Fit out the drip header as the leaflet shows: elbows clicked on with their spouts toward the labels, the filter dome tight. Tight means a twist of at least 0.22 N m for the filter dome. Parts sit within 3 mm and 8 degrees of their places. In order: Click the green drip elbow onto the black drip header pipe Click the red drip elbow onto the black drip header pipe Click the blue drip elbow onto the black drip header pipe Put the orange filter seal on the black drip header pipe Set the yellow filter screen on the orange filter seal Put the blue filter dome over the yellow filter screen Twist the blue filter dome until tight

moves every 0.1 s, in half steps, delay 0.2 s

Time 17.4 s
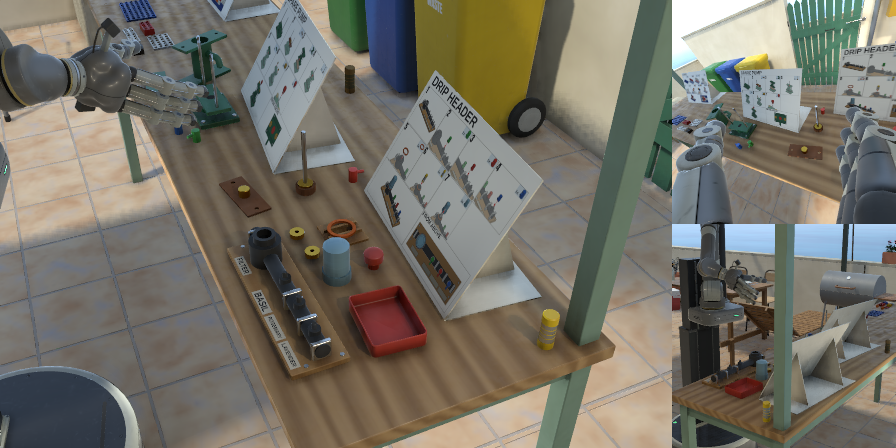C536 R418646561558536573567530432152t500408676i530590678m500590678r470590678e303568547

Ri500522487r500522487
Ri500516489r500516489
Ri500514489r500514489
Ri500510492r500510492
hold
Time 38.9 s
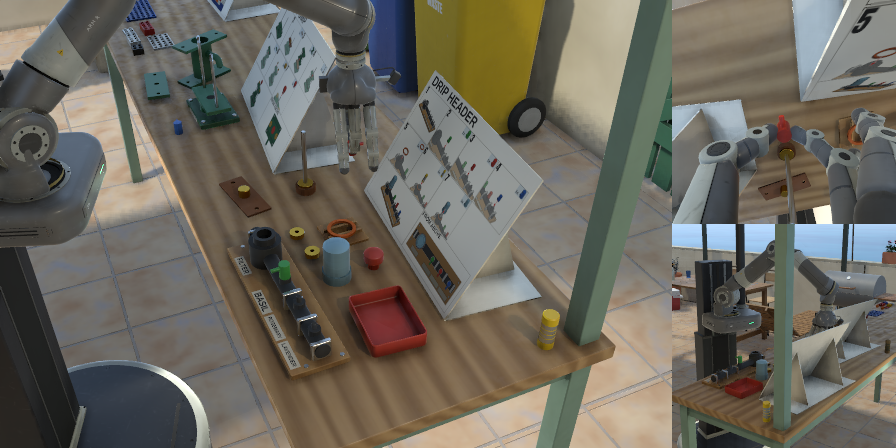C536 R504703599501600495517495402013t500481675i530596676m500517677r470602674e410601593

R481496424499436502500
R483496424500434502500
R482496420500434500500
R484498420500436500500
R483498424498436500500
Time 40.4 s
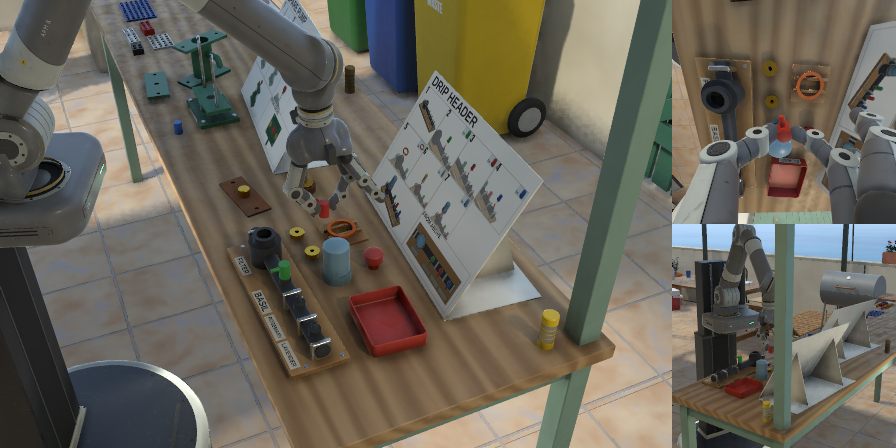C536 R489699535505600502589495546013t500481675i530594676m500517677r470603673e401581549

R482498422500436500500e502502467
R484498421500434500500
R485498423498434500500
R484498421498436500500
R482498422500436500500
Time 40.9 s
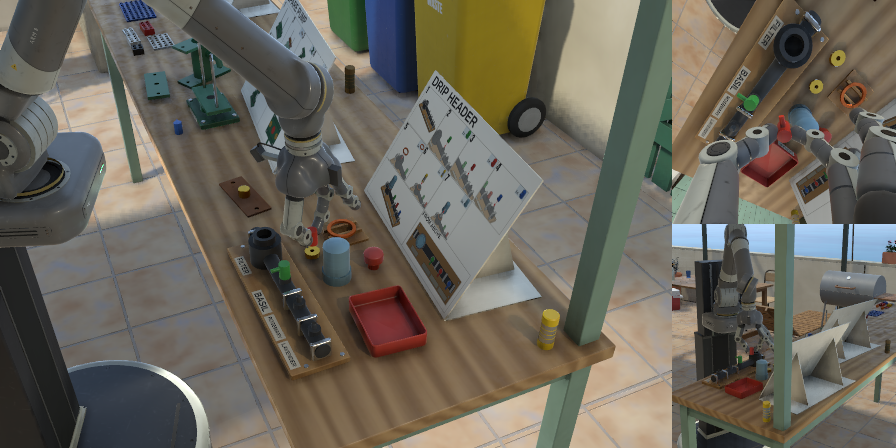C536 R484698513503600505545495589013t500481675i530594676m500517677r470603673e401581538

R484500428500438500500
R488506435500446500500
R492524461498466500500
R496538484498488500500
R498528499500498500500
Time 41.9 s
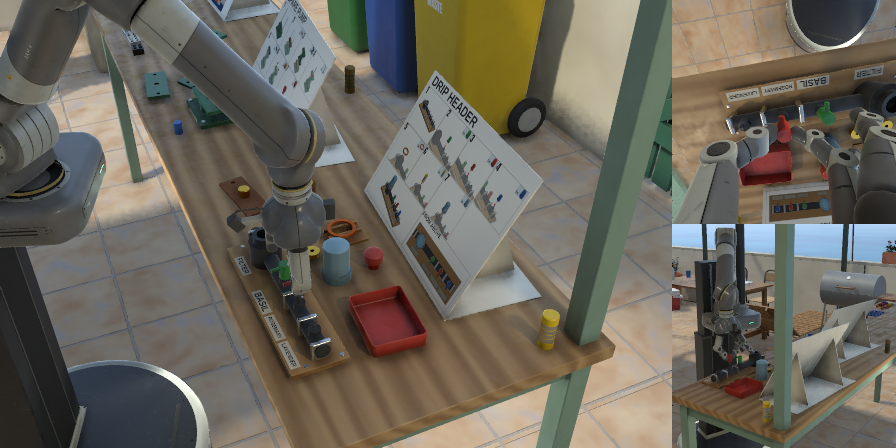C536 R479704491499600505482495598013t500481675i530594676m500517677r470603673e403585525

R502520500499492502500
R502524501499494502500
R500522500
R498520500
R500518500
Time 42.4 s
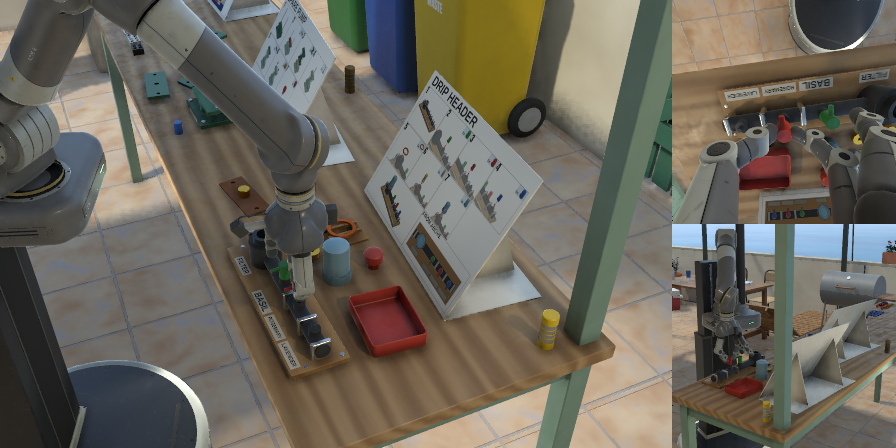C536 R480707491498600504478495597013t500481675i530594676m500517677r470603673e405587525

R500512500
hold
Rt500519492m500469484
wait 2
R500500500
R500496500
R500494500
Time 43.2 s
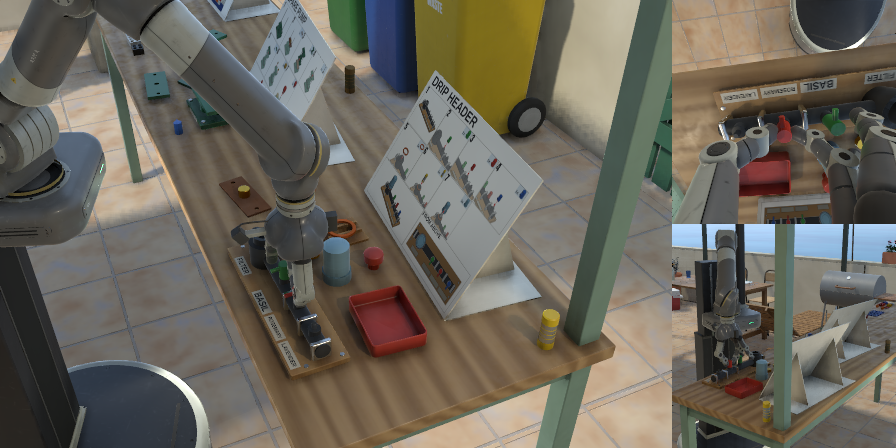C536 R480710491498600504478496597013t500481675i530594676m500517677r470603673e406588524

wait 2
Rt500510496m500483493r500503499
Rt500500499m500499500r500501500
Rt500498500m500501500
Rt500497500m500502500
Rt500497500m500503499
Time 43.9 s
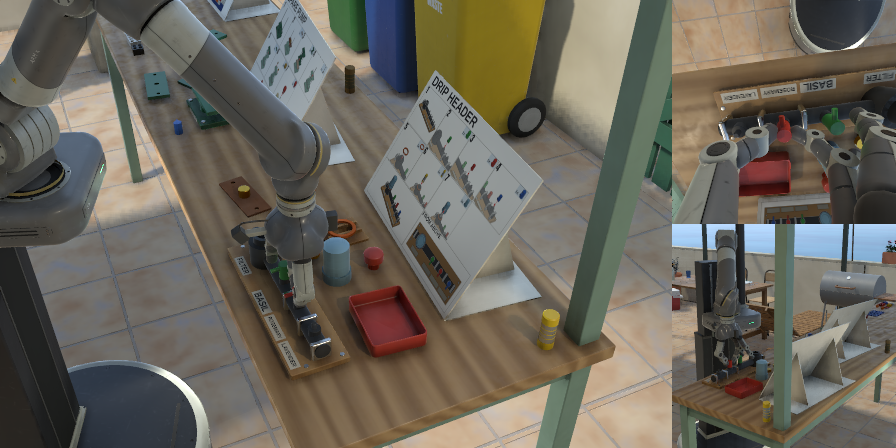C536 R480710491497600504478496597015t500480675i530594676m500518677r470604673e406588524

Rt500492500i500509496m500508500r500506496
Rt500488500i500517491m500513500r500508495
Ri500517491m500511500r500515489
Ri500516489m500506500r500511492
Ri500515489r500514489
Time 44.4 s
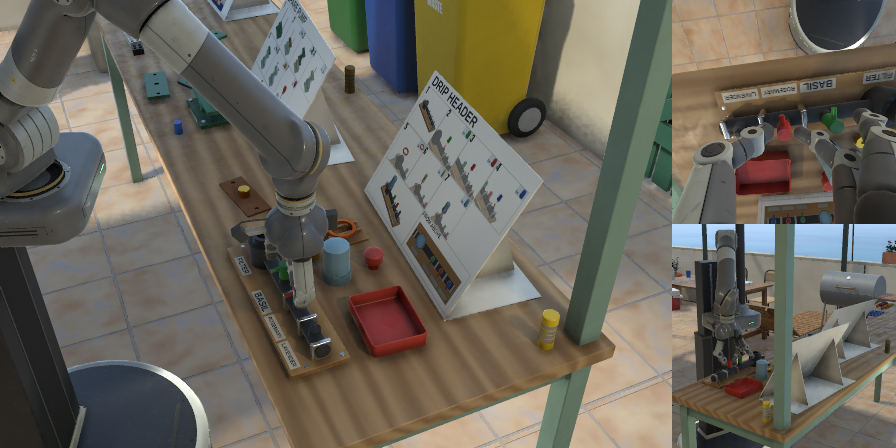C536 R480709491498600504478496597030t500472675i530602673m500526678r470605672e406587524

Ri500512491r500513490
Ri500508494
Rr500505496
Ri500501499r500503497
hold
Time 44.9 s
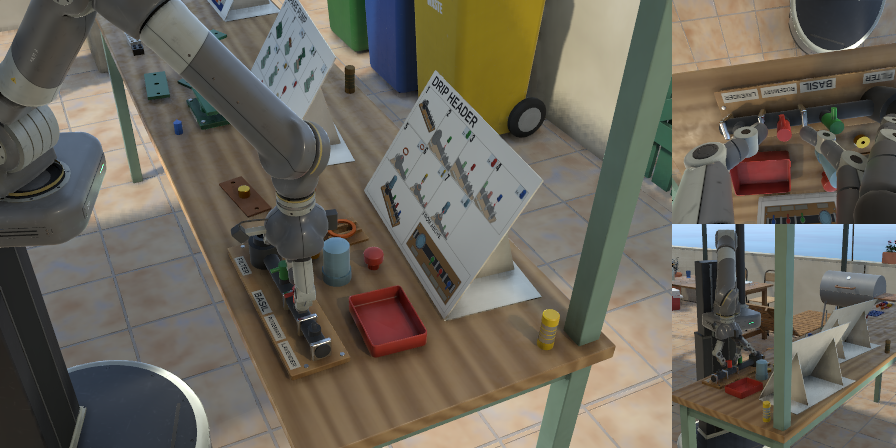C536 R480709491498600504478496597043t500466675i530623658m500532678r470621660e406587524

R500486500i500501499
R500462502
R507442521500508500500
R519430551500520500500
R530434579500532500500
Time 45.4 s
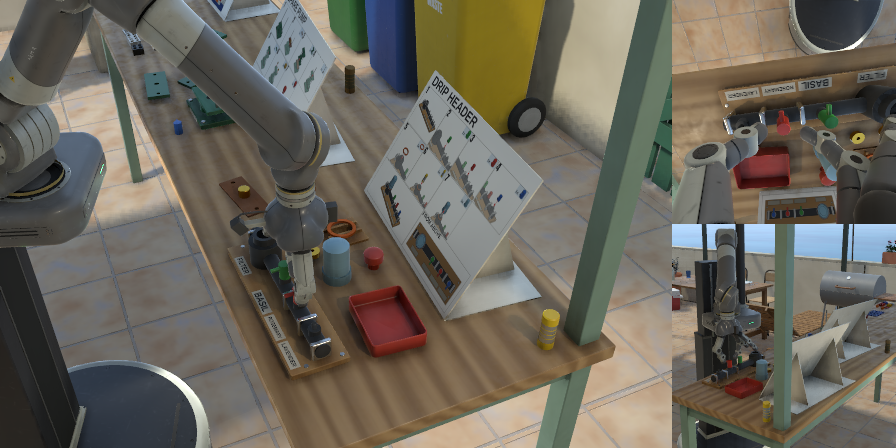C536 R480704491498600504479496598043t500466675i530625657m500532678r470624657e405586525

R535448596500540500500
R539456604500544500500
R540458608500544500500
R538460608502544500500
R533460607502544500500
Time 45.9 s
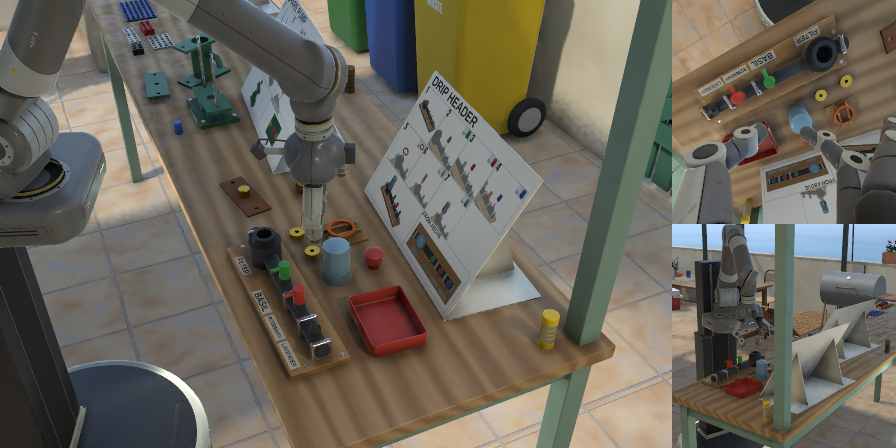C536 R489688515500600504514496599043t500466675i530625657m500532678r470624657e401582536

R524460610500544500500
R510462613500544500500
R492466614502542500500
R475468612502540500500
R465472612502538500500
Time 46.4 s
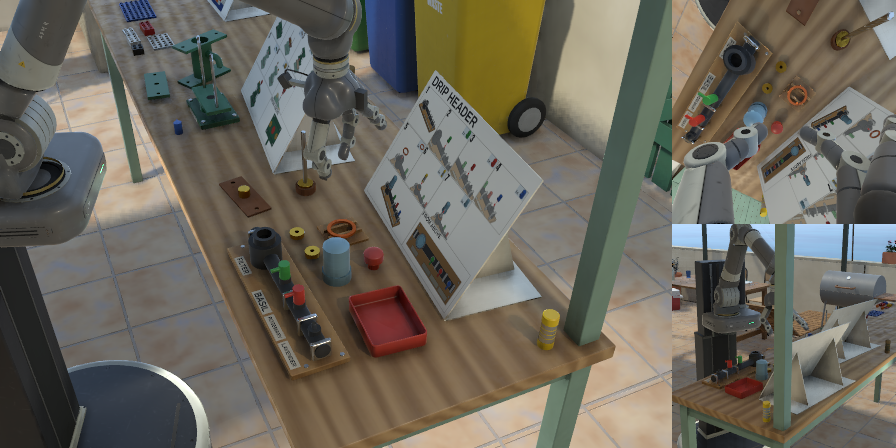C536 R495678546502600504554496584043t500466675i530625657m500532678r470624657e400580548

R461474613500538500500
R460474611500538500500
R462474609500538500500
R460472609502538500500
R460474611502538501500
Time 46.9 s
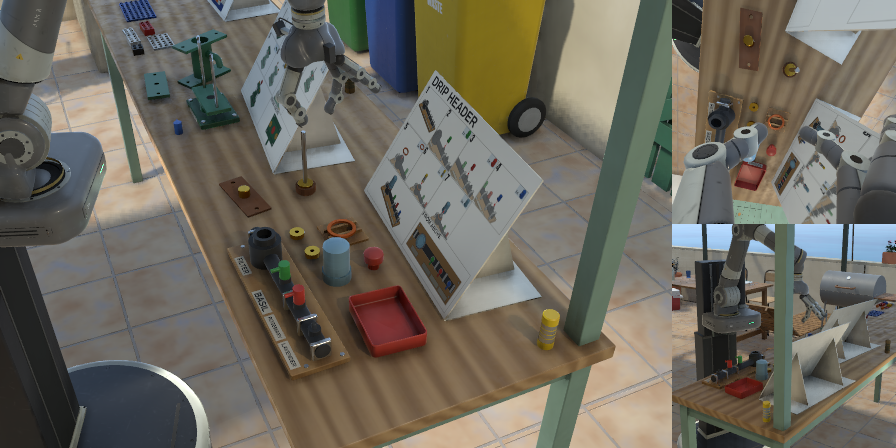C536 R486670577504600503581495559043t500466675i530625657m500532678r470624657e390576557

R460474611500538502500
R462474611500538500500
R462472611500538500500
R460474611500538500500e494506541
R460474611500538500500
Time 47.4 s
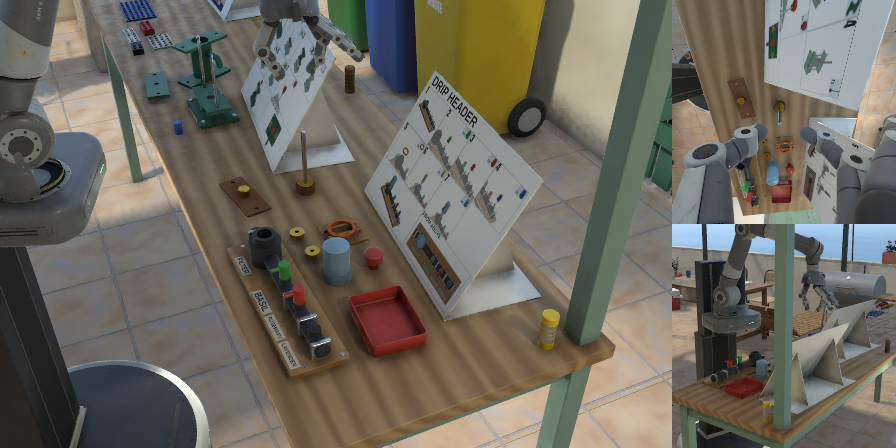C536 R475662608505600501597495525043t500466675i530625657m500532678r470624657e384575564

R461474613502538500500
R457480608502538500500
R448490604500536500500
R434510591500528500500
R420538568502520500500
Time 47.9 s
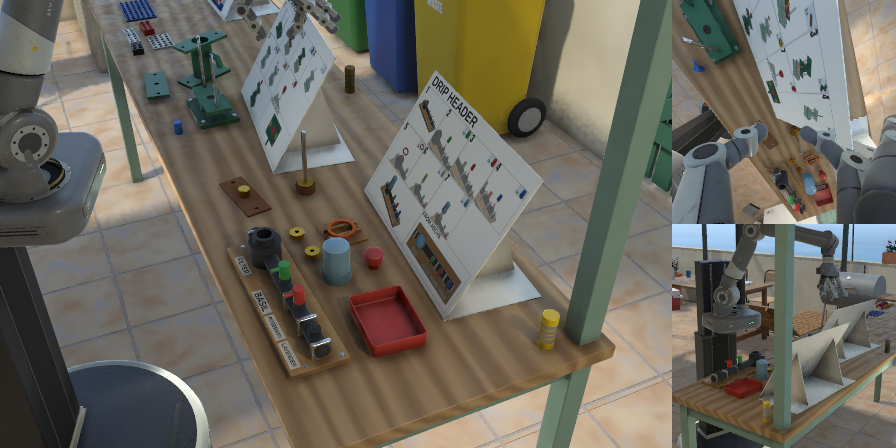C536 R463656638505600499599495488043t500466675i530625657m500532678r470624657e384577575

R411560541502512501500
R410570521
R410576512
R410578511
R410578511
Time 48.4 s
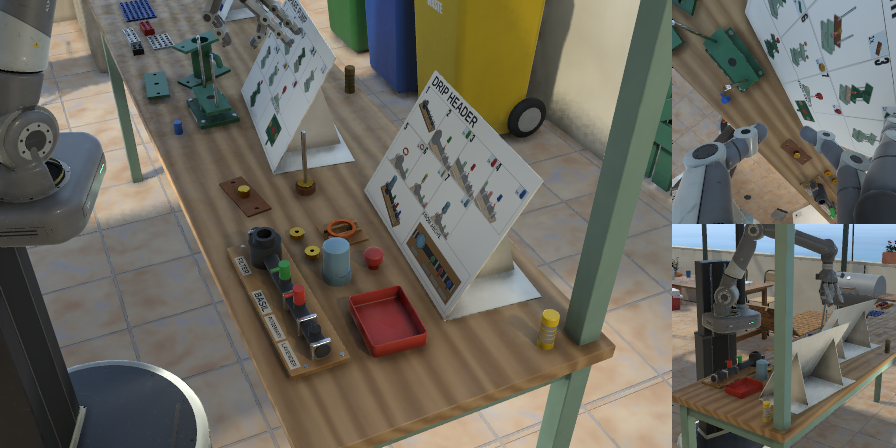C536 R440670653505600499597495474043t500466675i530625657m500532678r470624657e378577580

R410578511
R410578511500500500500
R410578511
R412578510
R416578509
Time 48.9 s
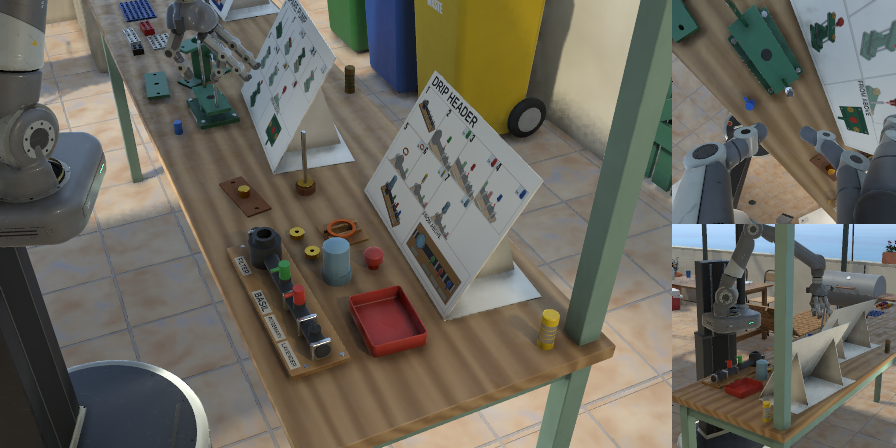C536 R415692656505600498597495475043t500466675i530625657m500532678r470624657e371575580

R436572506
R466562504
R490542501
R500518500
hold
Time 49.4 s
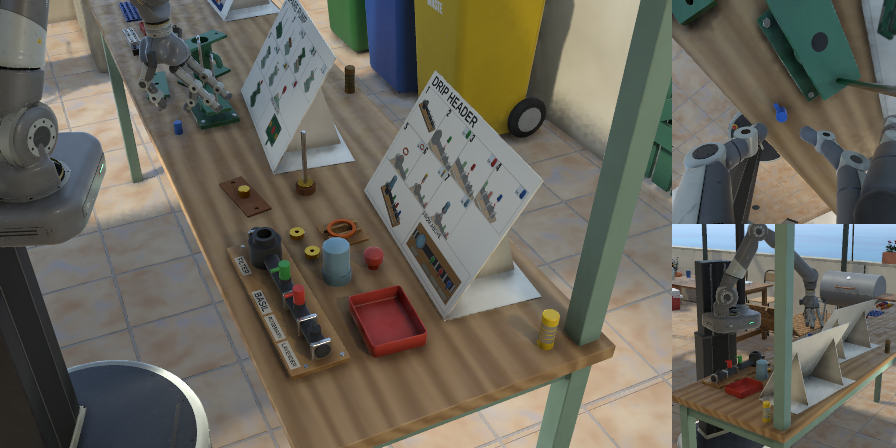C536 R399712658505600498597495475043t500466675i530625657m500532678r470624657e370578587

hold
hold
hold
R500514500500498500500
R500528502
R500536502
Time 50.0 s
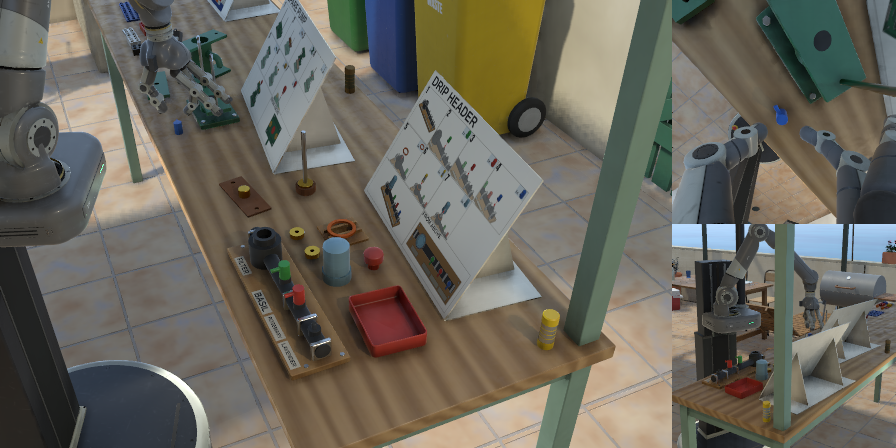C536 R399713658505600499597495475043t500466675i530625657m500532678r470624657e370579589

R500536502
R500532500
R500528500
R500516500
hold
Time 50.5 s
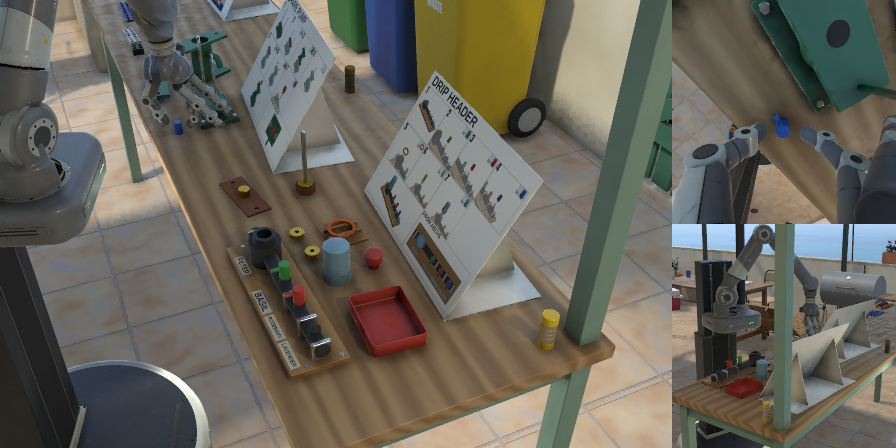C536 R399722658505600498597495476043t500466675i530625657m500532678r470624657e373582594

hold
Rt500503500m500497500
Rt500511500m500489500
hold
Rt500511500m500489500
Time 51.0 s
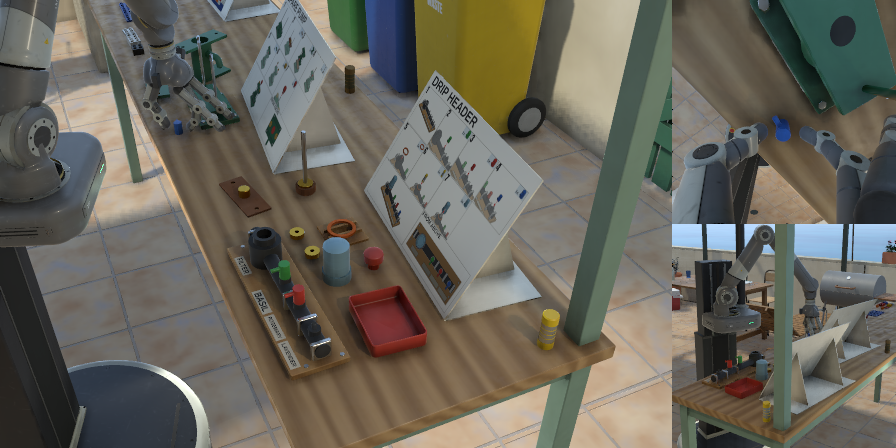C536 R399724658505600499597495476041t500467675i530625657m500531678r470624657e373583595

R500500500500498500500t500508500
Rt500505499i500498502m500492498r500498502
Rt500502500i500499500m500498500r500501500
Rt500504499i500499501m500492498r500499501
Rt500512495i500496503m500481492r500495504
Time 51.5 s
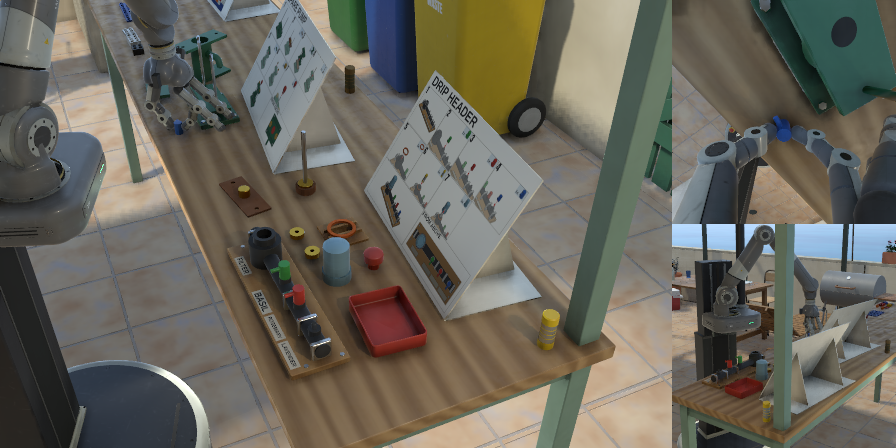C536 R399724658505600499597495476017t500479675i530624657m500519677r470624658e373583595

Rt500520491i500495504m500470485r500492507
Rt500521491i500492506m500471485r500492507
Ri500493505m500471486r500494505
Ri500496503r500494504
Ri500499501r500495503
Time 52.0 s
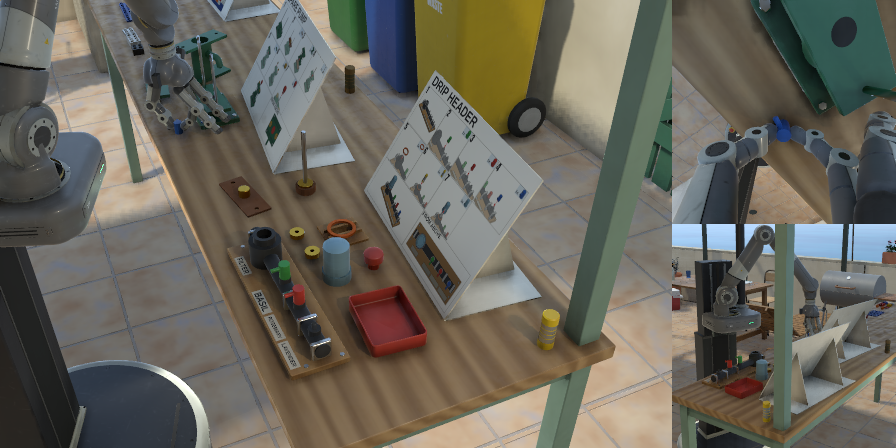C536 R399724658505600499597495476013t500480675i530612668m500517677r470615666e373583595

Rr500497502
R500496498
R501474498
R508454492
R532456463500492500500
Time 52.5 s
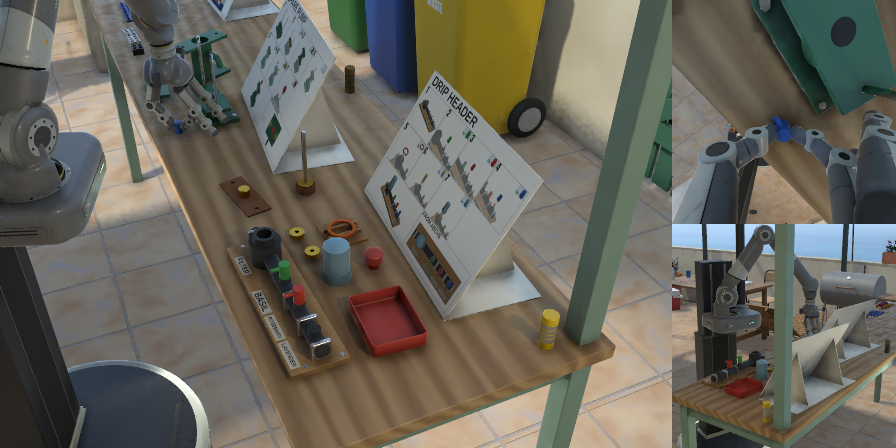C536 R399723658505600499597495476013t500480675i530609670m500517677r470605672e373583595

R557474434500486500500
R574498417500484500500
R577512412498480500500
R573512407498478500500
R570506402500476500500
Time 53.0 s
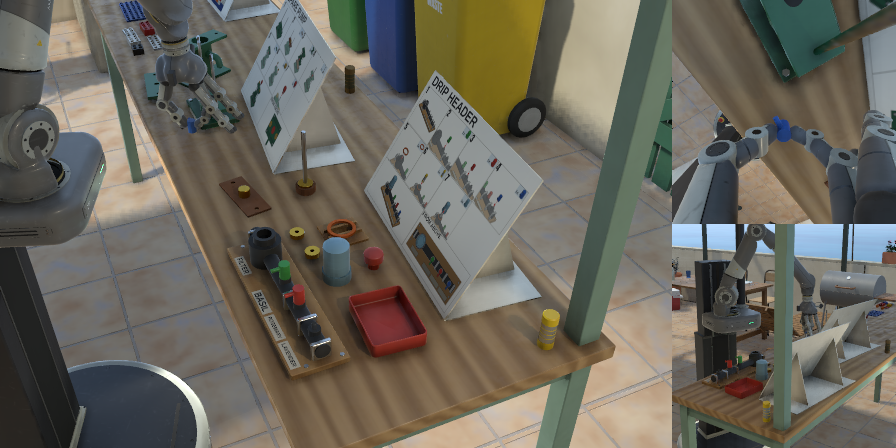C536 R412716643505600500599495487013t500480675i530609670m500517677r470606672e374577584

R565498397500474500500
R561490398500472500500
R558486396498472499500
R556484395498472499500
R556482395498470500500
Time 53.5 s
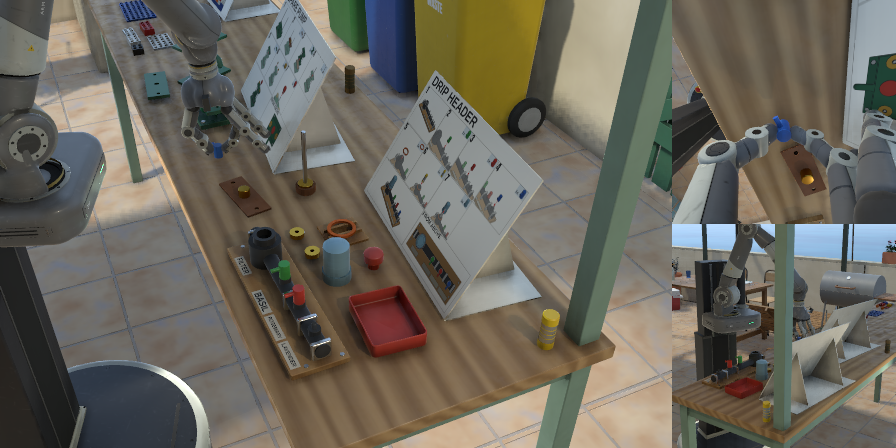C536 R431716616505600501599495512013t500480675i530609670m500517677r470606672e379574571

R556482395498470500500
R556484395500470500500
R554484396500470500500
R556482395498470499500
R558482395498470499500
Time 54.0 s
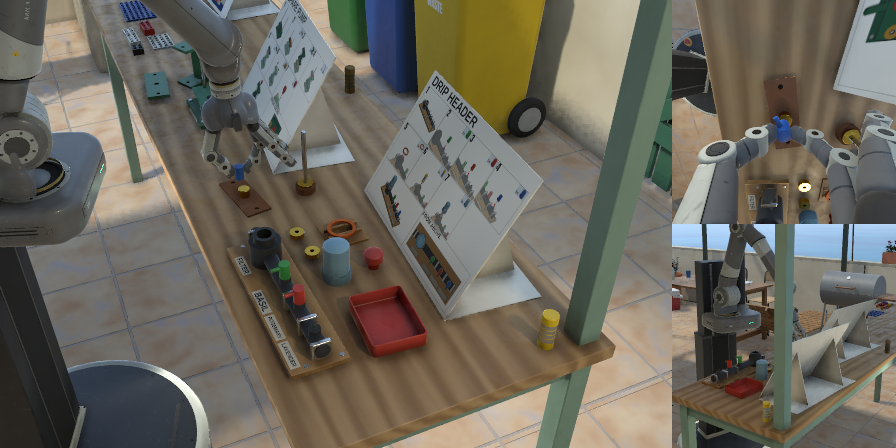C536 R446712586504600503592495540013t500480675i530609670m500517677r470606672e379572559

R556484395498470500500
R556484395498470500500
R556484395498470499500
R556484395498470499500
R556484395500470500500
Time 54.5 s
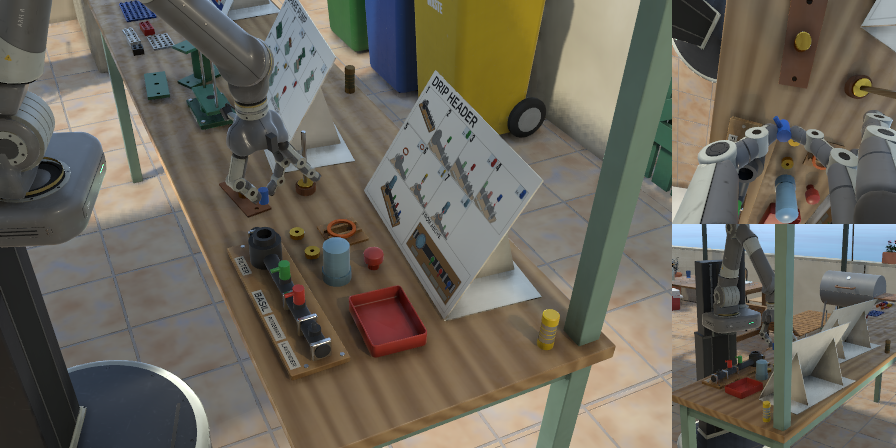C536 R461707557504600503576495564013t500480675i530609670m500517677r470606672e383573551

R558484395500470500500
R558484395498470499500e543520473
R556484397498470499500
R554484397500470500500
R556484395500470500500
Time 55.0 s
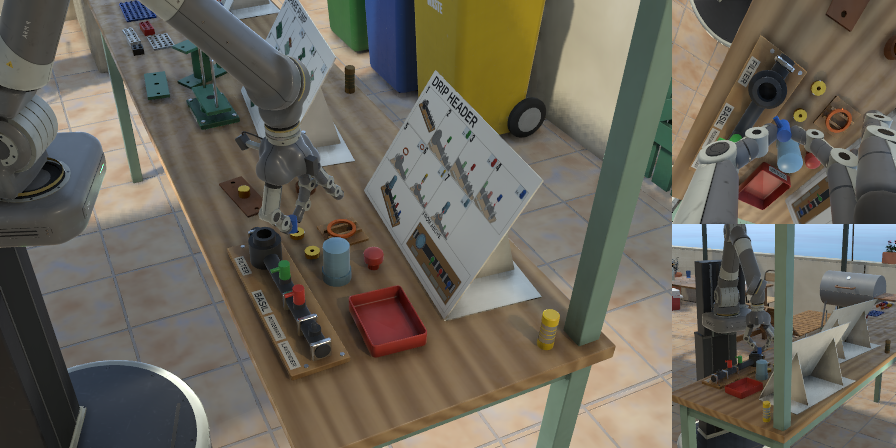C536 R477702528503600504554495584013t500480675i530609670m500517677r470606672e394577542

R555484393500470498500
R551484394498470499500
R532486389498472499500
R510492386500474498500
R482498389500478498500
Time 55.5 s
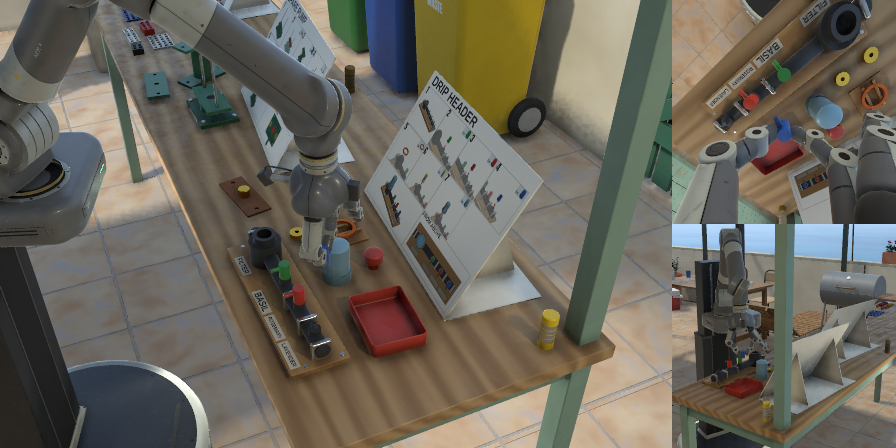C536 R491698499501600505528495596013t500480675i530609670m500517677r470606672e406586530

R467508403500482498500
R473526441498488500500
R490540476498496500500
R499530496
hold
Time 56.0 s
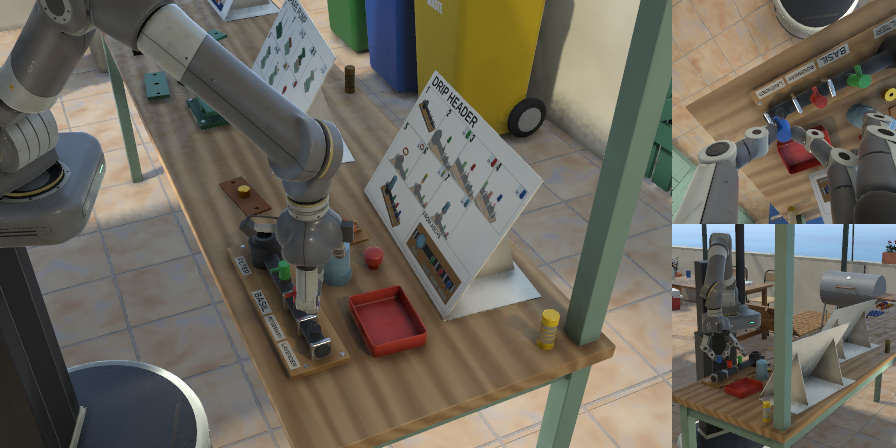C536 R486701475501600505511495599013t500480675i530609670m500517677r470606672e408591517

R498498500
hold
hold
R502512501500496500500
R500522502500492500500
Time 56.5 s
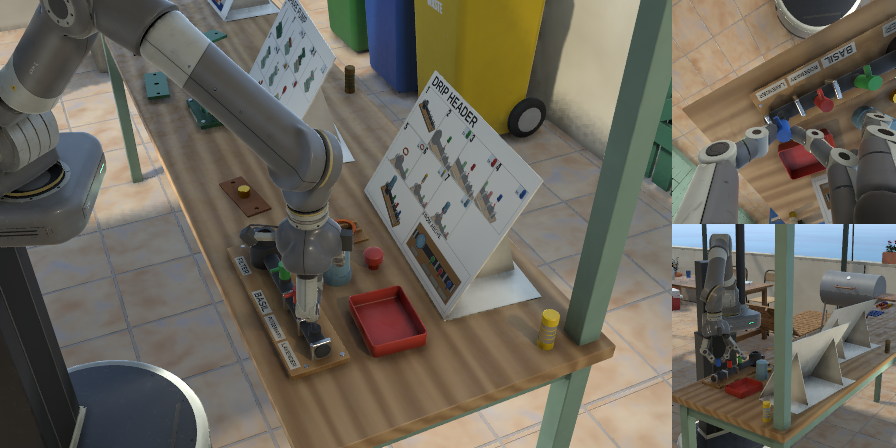C536 R486703475501600505512495599013t500480675i530609670m500517677r470606672e408592516

R500526502
R500522500500498500500
R500520500
R500520500
R500512500
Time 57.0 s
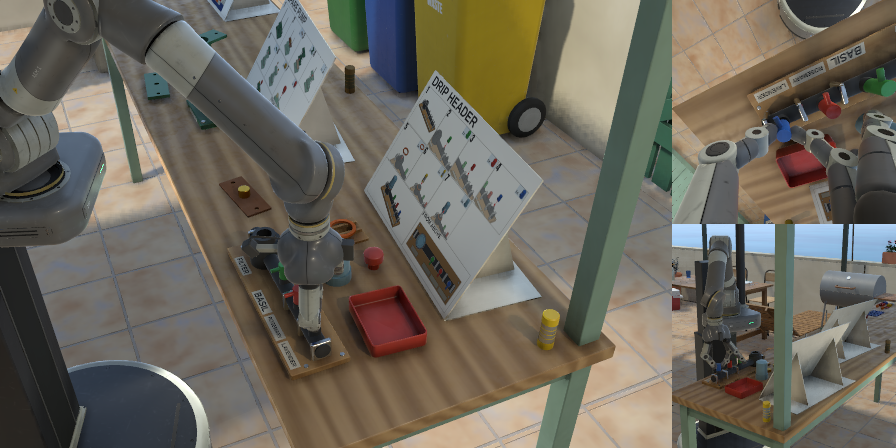C536 R487709475500600505508495600013t500480675i530609670m500517677r470606672e410594515

hold
hold
R500500500
R500494500
hold
hold
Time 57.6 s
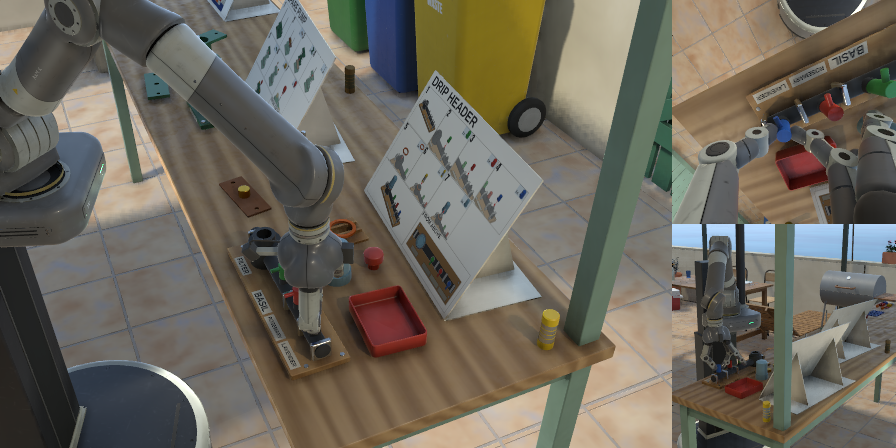C536 R487710475500600505508495600013t500480675i530609670m500517677r470606672e410594515

Rt500515494i500499500m500477490r500501499
Rt500505498i500499500m500492497r500501500
Rt500499500i500501500m500501500
Rt500498500i500501500m500502500r500502499
Rt500497500i500499501m500503500
Rt500496500i500500501m500503500r500499501
Rt500488500i500508494m500513500r500508494
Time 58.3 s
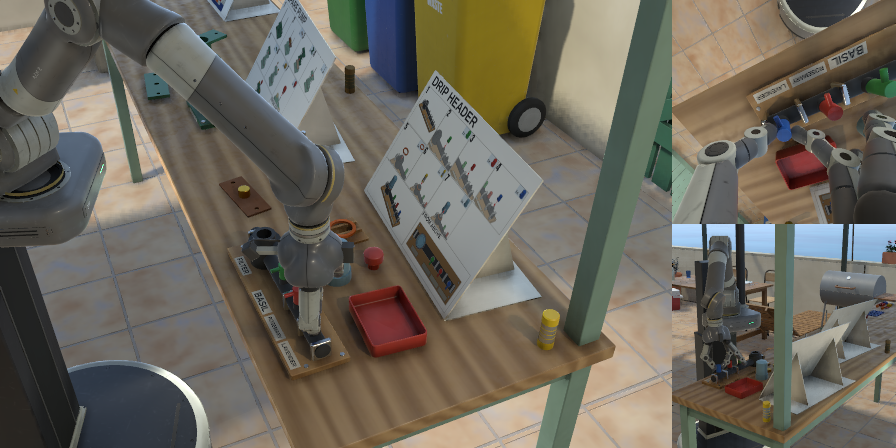C536 R487710475500600505508495600017t500479675i530609670m500519678r470606672e410594515

Ri500510493m500512500r500509493
Ri500511491r500515488
Rr500514489
Ri500506495
Rt500499501i500504497r500506495
